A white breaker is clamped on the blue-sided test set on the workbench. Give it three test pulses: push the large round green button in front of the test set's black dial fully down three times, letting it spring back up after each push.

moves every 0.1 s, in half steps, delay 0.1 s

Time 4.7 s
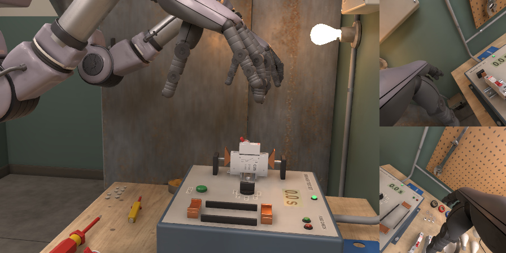C511 R509510380500600500599500484096t515488623i526605624m505606625r484606622l460602603e428514405 L539517497500600500401500516096t515512623i526395624m505394625r484394622l460398603e447510499

hold
Rt507504501i500503499m500501500
Rt537527501i501509496m500509499r500504499
Rt558557487i503525486m500522495r499514495l499505497
Rt550582467i504532477m500539482r497528485l498510493
Rt511588453i504530475m500535479r497531480l496517486
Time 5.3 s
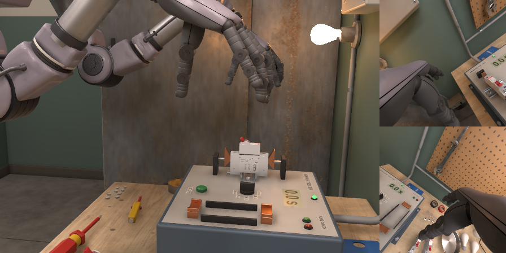C511 R509510380500600500599500484089t552512624i527615620m505617624r483611620l460603603e428514405 L539517497500600500401500516096t515512623i526395624m505394625r484394622l460398603e447510499

Rt486562464i502515485m500522484l496516484
Rt479531482i501504496m500507493r499509492l498507493
Rt487509496i500498502m500499501
Rt494494506i497475519m500473518r501491508l500501499
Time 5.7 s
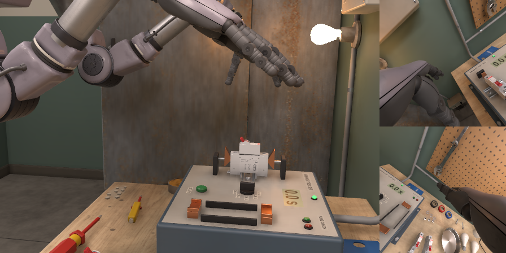C511 R509510380500600500599500484034t567596578i530640601m505651604r480641601l456619589e428514405 L539517497500600500401500516096t515512623i526395624m505394625r484394622l460398603e447510499

Rt491479512i494442527m500427517r505445520l505478513
Rt480466511i492420520m500401482r508407496l513438508
Rt468457500i494434505m500424453r507415461l516422477
Rt470458492i496459496m500466455r503454447l510446458
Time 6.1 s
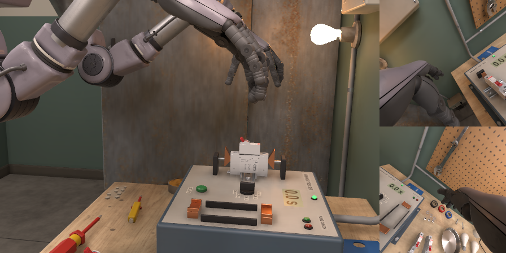C511 R509510380500600500599500484000t552589591i524587629m505577620r486586620l462592604e428514405 L539517497500600500401500516096t515512623i526395624m505394625r484394622l460398603e447510499

Rt478464483i498482496l503480465
Rt483468478m500499494
Rt485467476i500498498r500500497l500500495
R502508507502494501500i500498498l500501496
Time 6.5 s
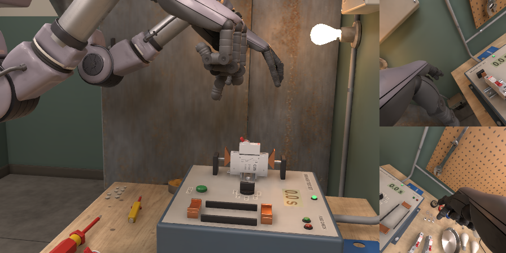C511 R509510380500600500599500484000t538587602i521551626m505543575r489540568l473537563e428514405 L539517497500600500401500516096t515512623i526395624m505394625r484394622l460398603e447510499

R506520521503488503500t492454509i500503501r500500499
R508536536506478502500t496469518i501513503l500500499
R510548552507470501500t495469518i501514503
R509556559510466501500t494467517i501517504
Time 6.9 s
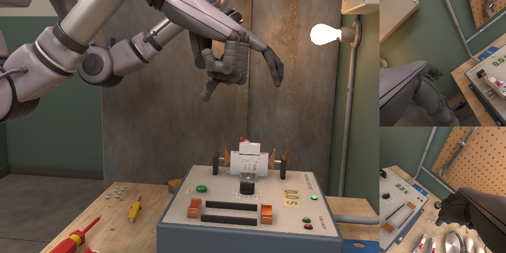C511 R510513383499600501599501490000t530574566i519534618m505543574r489540566l473538560e427514407 L539517497500600500401500516096t515512623i526395624m505394625r484394622l460398603e447510499

R508556563514466499500t496468518i502526512
R506556566515466498500t496467519i502526515
R503554569514466496500i502527516
R502552574515466495500t495465518i502528518
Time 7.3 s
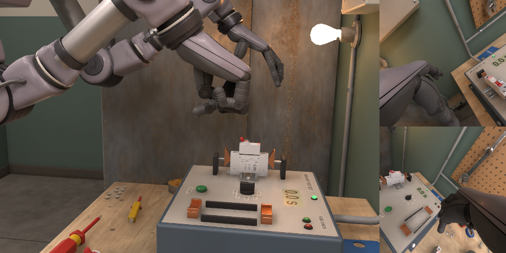C511 R511524396497600509599501515000t530574566i518517600m505543574r489540566l473538560e424517411 L539517497500600500401500516096t515512623i526395624m505394625r484394622l460398603e447510499

R499550574518468495500t496467519i502529519
R496548577519470493500t495465519
R494546580521470492500t495467519
R491542580521474489500t496467518i502530522
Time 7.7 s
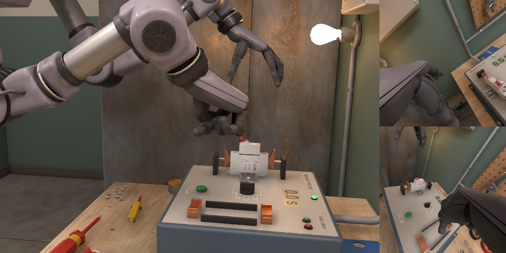C511 R512535412497598520592495539000t530574567i518515596m505543574r489540566l473538560e420518417 L539517497500600500401500516096t515512623i526395624m505394625r484394622l460398603e447510499

R489538579521476489500
R490532566519480490500t495465519
R493522550515486492500t496466519i502530521
R495514530510492495500t495467519
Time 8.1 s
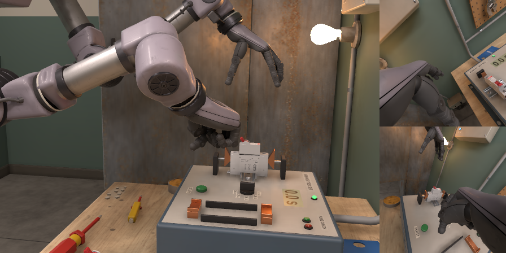C511 R510545431499594535581480555000t530574567i518515596m505543574r489540566l473538560e416519422 L539517497500600500401500516096t515512623i526395624m505394625r484394622l460398603e447510499

Rt494465519
R499500502t494465520i502531522
Rt496466519
Rt495467518
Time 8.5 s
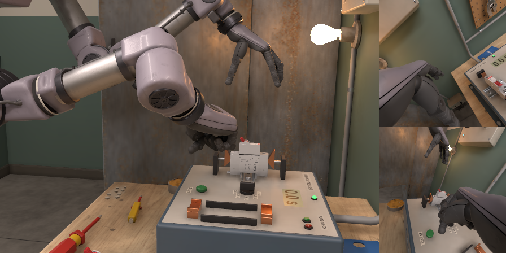C511 R509546435500592539579476557000t530574567i518515595m505543574r489540566l473538560e415520423 L539517497500600500401500516096t515512623i526395624m505394625r484394622l460398603e447510499

R499510502t494465520
R499526502t495467519
R497540503t496466519
R497548503501500498500t495467519
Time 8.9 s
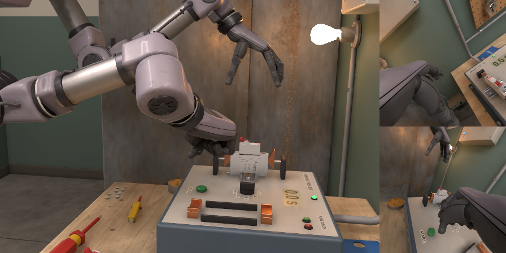C511 R509550436500592539579476557000t530574567i518515595m505543574r489540566l473538560e415520423 L539517497500600500401500516096t515512623i526395624m505394625r484394622l460398603e447510499

R497548503t494465518
R499540502500500500500t495467518
R500532500t494465519
R501528498t494467520
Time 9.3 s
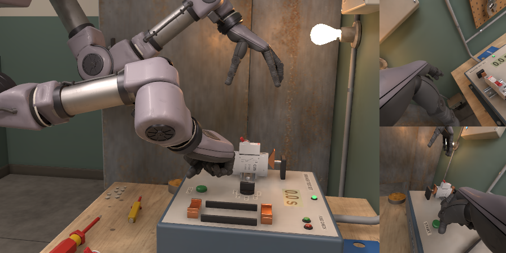C511 R508559437500592540579475557000t530574567i518515595m505543574r489540566l473538560e413520422 L539517497500600500401500516096t515512623i526395624m505394625r484394622l460398603e447510499

R500522500t495467518
Rt495467519
Rt494465518
Rt496467518
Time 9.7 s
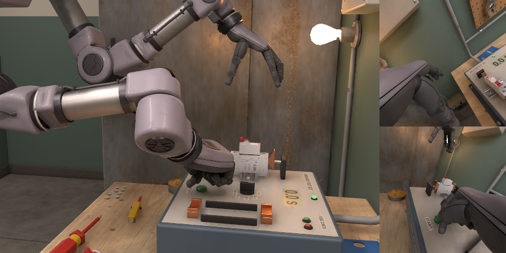C511 R508563436500592539579475557000t530574567i518515595m505543574r489540566l473538560e413520421 L539517497500600500401500516096t515512623i526395624m505394625r484394622l460398603e447510499

Rt495467518
R500502500t494465518
R500506500t494465520
R500506500t496466519
Rt495467517
Rt493465519
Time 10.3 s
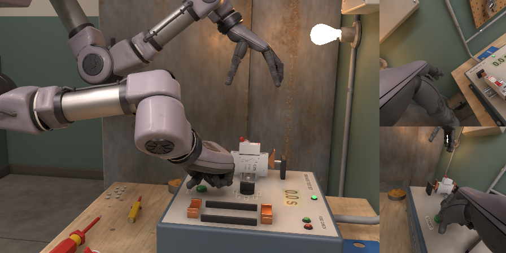C511 R508564436500592539579475557000t530573567i518515595m505543574r489540566l473538560e413520421 L539517497500600500401500516096t515512623i526395624m505394625r484394622l460398603e447510499

Rt495467519
Rt495466519
R500488500t494467519
R500466500t493465518
R500452500t495467518
R500448500t494465519
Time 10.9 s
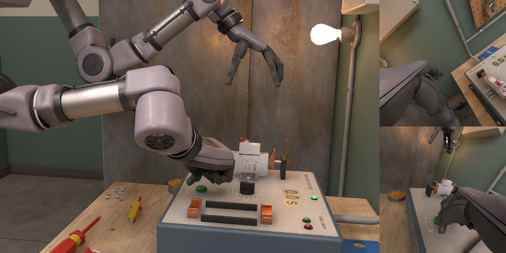C511 R508561436500592539579475557000t530573567i518515595m505543574r489540566l473538560e413520422 L539517497500600500401500516096t515512623i526395624m505394625r484394622l460398603e447510499

R500460500t494467519
Rt495467517
Rt495467519
R500500500t494465518
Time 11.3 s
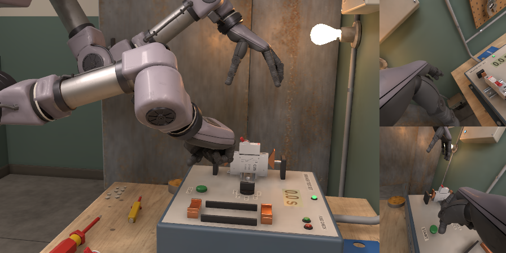C511 R508553436500592539579475557000t530573567i518515595m505543574r489540566l473538560e413520423 L539517497500600500401500516096t515512623i526395624m505394625r484394622l460398603e447510499

Rt496467518
Rt494467518
Rt494466518
Rt494465519
Rt495467519
Rt494467517
Rt493465519
Rt495467518
Rt495467519
Rt495471517i502530523
Rt505490518i501513509
Rt511489523i501513509
Rt512485525i501512510
Rt516480521i501512509
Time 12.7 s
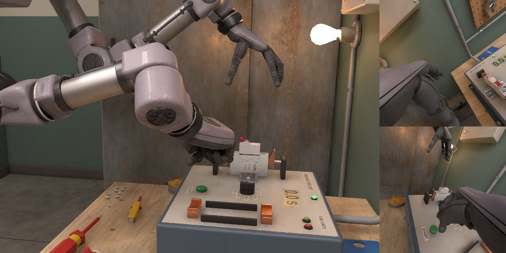C511 R508553436500592539579475557000t532572573i518517595m505543574r489540566l473538560e414520423 L539517497500600500401500516096t515512623i526395624m505394625r484394622l460398603e447510499

Rt518476517i501512509
Rt519474513i501512509
Rt521471507i501513508
Rt521472501i501513507
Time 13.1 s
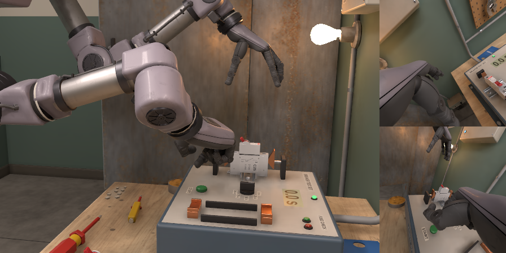C511 R508553436500592539579475557000t556543604i520536611m505543574r489540566l473538560e414520423 L539517497500600500401500516096t515512623i526395624m505394625r484394622l460398603e447510499

Rt520476497i501511506
Rt517484494
Rt515492491i500503503
Rt514497490i500502502
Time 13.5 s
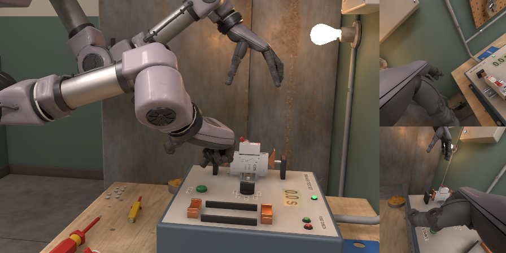C511 R508553436500592539579475557019t581513603i521550619m505543574r489540566l473538560e414520423 L539517497500600500401500516096t515512623i526395624m505394625r484394622l460398603e447510499

Rt513500490i500502502
R498510499t512502489i500503503
R497526497t511503488i500503502
R496532499t510504488i500504502
